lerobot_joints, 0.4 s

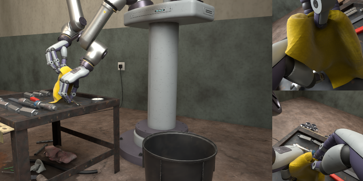R joints 11 82 98 -21 -37 -1, 550 -149 154, 1 33 -94, 98 17 7, 0, tips 17 44 138, 23 61 140, 5 60 140, -12 50 133. L joints -18 117 39 60 -19 -48, 545 -100 28, 0 -22 -98, -100 -1 0, 5, tips 16 -41 137, 23 -62 138, 5 -62 138, -13 -63 134. Camera 1004 777 211, -70 -70 -15, -70 71 0
{"right_j1.pos": 11.3, "right_j2.pos": 81.5, "right_j3.pos": 98.0, "right_j4.pos": -20.9, "right_j5.pos": -37.1, "right_j6.pos": -1.5, "right_grip.pos": 0, "right_thumb_x.pos": 16.8, "right_thumb_y.pos": 43.9, "right_thumb_z.pos": 137.7, "right_index_x.pos": 23.2, "right_index_y.pos": 61.1, "right_index_z.pos": 139.7, "right_middle_x.pos": 5.5, "right_middle_y.pos": 59.5, "right_middle_z.pos": 140.1, "right_ring_x.pos": -11.7, "right_ring_y.pos": 50.2, "right_ring_z.pos": 133.0, "left_j1.pos": -17.6, "left_j2.pos": 116.9, "left_j3.pos": 38.7, "left_j4.pos": 59.5, "left_j5.pos": -19.2, "left_j6.pos": -47.5, "left_grip.pos": 4, "left_thumb_x.pos": 16.5, "left_thumb_y.pos": -40.9, "left_thumb_z.pos": 136.6, "left_index_x.pos": 23.4, "left_index_y.pos": -62.0, "left_index_z.pos": 138.1, "left_middle_x.pos": 5.5, "left_middle_y.pos": -61.9, "left_middle_z.pos": 138.0, "left_ring_x.pos": -12.9, "left_ring_y.pos": -63.2, "left_ring_z.pos": 133.8}

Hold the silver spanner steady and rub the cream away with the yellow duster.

{"right_j1.pos": 11.3, "right_j2.pos": 81.5, "right_j3.pos": 98.0, "right_j4.pos": -20.9, "right_j5.pos": -37.1, "right_j6.pos": -1.5, "right_grip.pos": 1, "right_thumb_x.pos": 18.8, "right_thumb_y.pos": 64.1, "right_thumb_z.pos": 130.5, "right_index_x.pos": 22.2, "right_index_y.pos": 44.9, "right_index_z.pos": 133.7, "right_middle_x.pos": 5.5, "right_middle_y.pos": 48.8, "right_middle_z.pos": 134.4, "right_ring_x.pos": -11.6, "right_ring_y.pos": 50.1, "right_ring_z.pos": 132.5, "left_j1.pos": -17.6, "left_j2.pos": 116.9, "left_j3.pos": 38.7, "left_j4.pos": 59.5, "left_j5.pos": -19.2, "left_j6.pos": -47.6, "left_grip.pos": 14, "left_thumb_x.pos": 16.5, "left_thumb_y.pos": -33.9, "left_thumb_z.pos": 136.6, "left_index_x.pos": 23.9, "left_index_y.pos": -68.5, "left_index_z.pos": 138.1, "left_middle_x.pos": 5.5, "left_middle_y.pos": -68.9, "left_middle_z.pos": 138.0, "left_ring_x.pos": -13.4, "left_ring_y.pos": -69.7, "left_ring_z.pos": 133.8}
